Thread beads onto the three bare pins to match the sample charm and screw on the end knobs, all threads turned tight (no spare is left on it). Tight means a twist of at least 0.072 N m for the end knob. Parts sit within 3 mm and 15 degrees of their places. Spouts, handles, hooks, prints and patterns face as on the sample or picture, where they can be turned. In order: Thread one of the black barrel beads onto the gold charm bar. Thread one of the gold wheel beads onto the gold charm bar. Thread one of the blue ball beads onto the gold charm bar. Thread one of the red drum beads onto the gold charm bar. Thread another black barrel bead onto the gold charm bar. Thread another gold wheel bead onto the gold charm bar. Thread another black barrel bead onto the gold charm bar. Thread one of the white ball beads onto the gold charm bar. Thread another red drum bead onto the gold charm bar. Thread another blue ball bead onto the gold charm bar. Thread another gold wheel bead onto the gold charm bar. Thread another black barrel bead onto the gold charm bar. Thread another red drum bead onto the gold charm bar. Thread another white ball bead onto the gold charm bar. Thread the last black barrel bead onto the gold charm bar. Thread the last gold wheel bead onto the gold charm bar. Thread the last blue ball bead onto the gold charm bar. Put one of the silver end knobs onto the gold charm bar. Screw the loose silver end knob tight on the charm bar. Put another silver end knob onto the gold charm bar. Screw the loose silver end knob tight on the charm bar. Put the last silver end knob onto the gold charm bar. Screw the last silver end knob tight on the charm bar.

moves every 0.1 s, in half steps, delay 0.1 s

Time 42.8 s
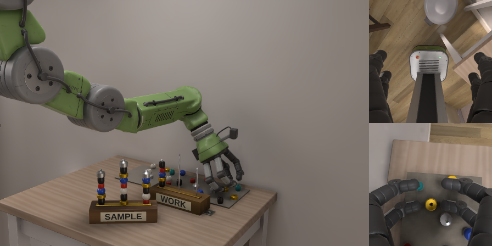C513 R534600508551583476458499409028t518478630i518522631m482522631r482478630e454539463 L359563510500600500598500519126t518574647i518426647m482426647r482574647e336521439

Ri500495500m500495500r500505500
Rt500502500i500495499m500495500r500505500
Rt500502500i500495499m500495500r500505500
R500500497t500503500i500495500m500500501r500499500
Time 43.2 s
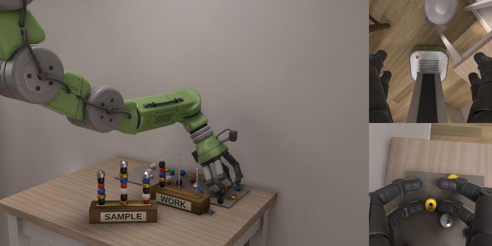C513 R534601508551583476458500409017t518483630i518516631m482516630r482483630e454539463 L359563510500600500598500519126t518574647i518426647m482426647r482574647e336521439

Rt500503500i500495500m500501500r500499500
Rt500504500i500496500
Rt500504500i500495500
Rt500504500i500495500
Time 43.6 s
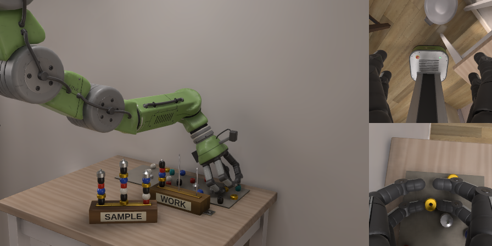C513 R534601508551583476458500409008t518486630i518510630m482516630r482483630e454539463 L359563510500600500598500519126t518574647i518426647m482426647r482574647e336521439

Rt500503500i500495500
Rt500503500
Rt500503500
Rt500503500
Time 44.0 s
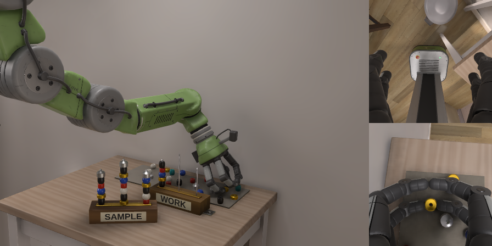C513 R534601508551583476458500409000t518491630i518505631m482516630r482483630e454539463 L359563510500600500598500519126t518574647i518426647m482426647r482574647e336521439

R499494496t500503500
R496474496t500504500
R493446493t500500499i500497498m500497499r500503499
R477424483500502500500t500500498i500496497
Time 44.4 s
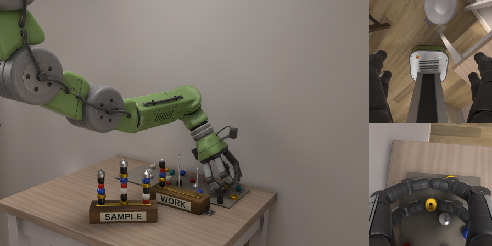C513 R534597508551583476458500409000t518493631i518506631m482517631r482483631e454539463 L360563510500600500598500519126t518574647i518426647m482426647r482574647e336521439

R459414471500506500500t500501498i500495497m500496498r500504498
R444416460499506499500r500503499
R437424456499506499500m500497499r500503499
R431432453499508501500i500496499m500497499
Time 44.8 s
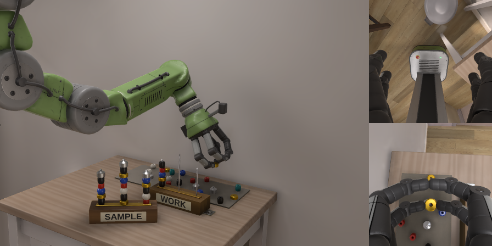C513 R524580501551582475455501410000t518492630i518505630m482515630r482484630e447538457 L359563510500600500598500519126t518574647i518426647m482426647r482574647e336521439

R430440451499508501500
R431450453499508501500
R437462456497508500500
R449478464497506500500
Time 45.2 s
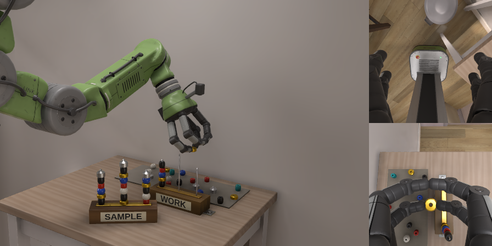C513 R510568491549583473451501413000t518492630i518504631m482515630r482484630e438537447 L359563510500600500598500519126t518574647i518426647m482426647r482574647e336521439

R464494474499504501500t500501499i500497498
R483500486
hold
hold
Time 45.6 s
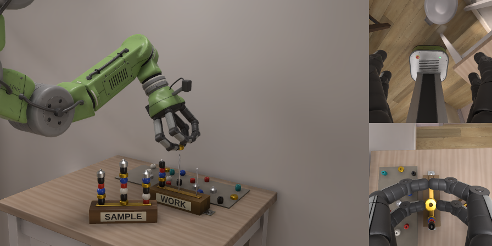C513 R503566487549583472449500414000t518492630i518504631m482515630r482484630e433536442 L359563510500600500598500519126t518574647i518426647m482426647r482574647e337521439

hold
hold
R497506497
R497512497
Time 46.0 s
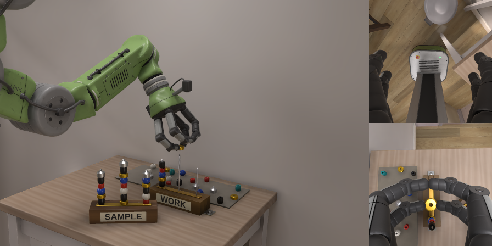C513 R504566487548583471449500414000t518492630i518504631m482515630r482484630e434536442 L359563510500600500598500519126t518574647i518426647m482426647r482574647e336521439

R499514496i500498498
R500512497
R499510499
R497512497
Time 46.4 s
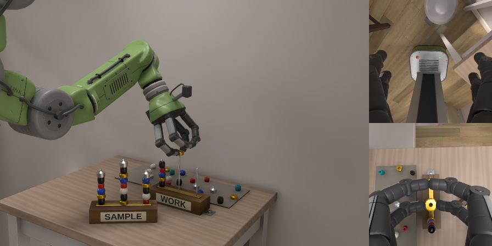C513 R504570487548583471449500414000t518492630i518505630m482515630r482484630e433538442 L359563510500600500598500519126t518574647i518426647m482426647r482574647e336521439

R497524497
R497536497
R499548499t500501499
R500556497
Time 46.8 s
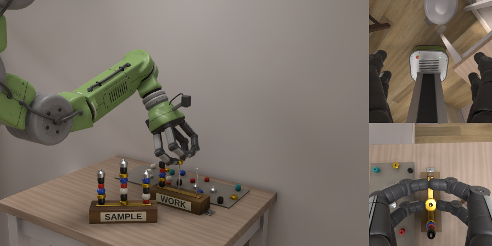C513 R503576486548583471449500414000t518492630i518505630m482515630r482484630e433540441 L359563510500600500598500519126t518574647i518426647m482426647r482574647e336521439

R500558497
R497554497i500498499
R497540497t500498500i500503500m500499500r500501500
R497526497t500491501i500511501m500503500r500497500
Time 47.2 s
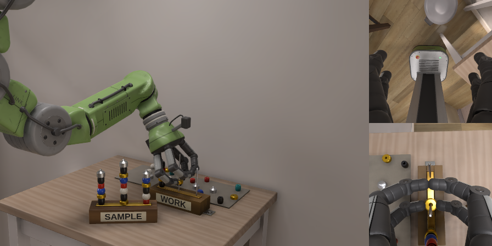C513 R503589486548583471449499414000t518491630i518505630m482515630r482484630e432545440 L359563510500600500598500519126t518574647i518426647m482426647r482574647e336521439

R497512497t500487501i500516500m500505500r500495500
Ri500514501m500505500r500495500
R499498499500500500500i500509500
hold
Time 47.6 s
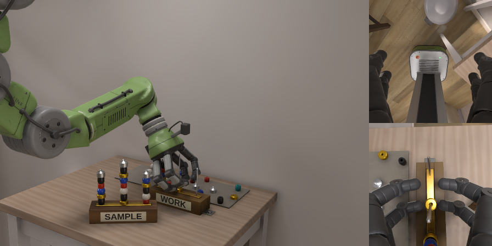C513 R503592486548583471449500414024t518479631i518519631m482520630r482480630e432546439 L359563510500600500598500519126t518574647i518426647m482426647r482574647e336521439

R499494499t500501500i500501500
R499470499t500501500
R499440499
R499414507501500501500
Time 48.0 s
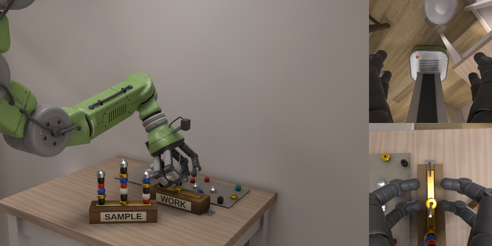C513 R503587487548583471449500414026t518479631i518521631m482521631r482479630e432545440 L359563510500600500598500519126t518574647i518426647m482426647r482574647e336521439

R500404523503500503500
R501434559503498508500
R501480593506496514500
R501526602509496514500
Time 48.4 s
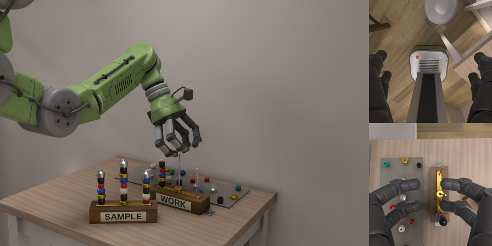C513 R503572496545585474450499413026t518479631i518521631m482521631r482479630e436538446 L359563510500600500598500519126t518574647i518426647m482426647r482574647e336521439

R500558592509496511500
R499578566506496508500
R498582540506496506500
R497570517
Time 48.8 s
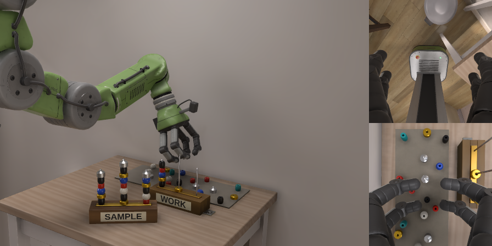C513 R504586514538590477452498412026t518479631i518521631m482521631r482479630e442537460 L360563510500600500598500519126t518574647i518426647m482426647r482574647e336521439

R497552503504498501500
R496528499
R499508499
hold
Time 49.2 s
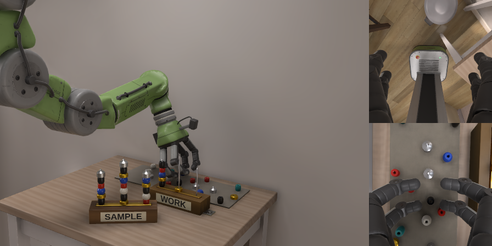C513 R503595516537590479453499412026t518479631i518521631m482521631r482479630e443541461 L359563510500600500598500519126t518574647i518426647m482426647r482574647e336521439

hold
R500508497
R500518497
R499520496
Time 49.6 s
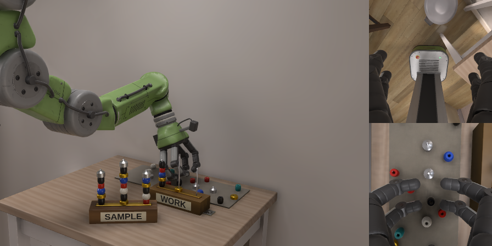C513 R504597516537590480453499412026t518479631i518521631m482521631r482479630e443541461 L359563510500600500598500519126t518574647i518426647m482426647r482574647e336521439

R499520496t500503500i500497500m500497500r500503500
R499514499t500505500i500495500m500495500r500505500
R499510499i500495500m500495500
Rt500504500i500495500m500495500r500505500
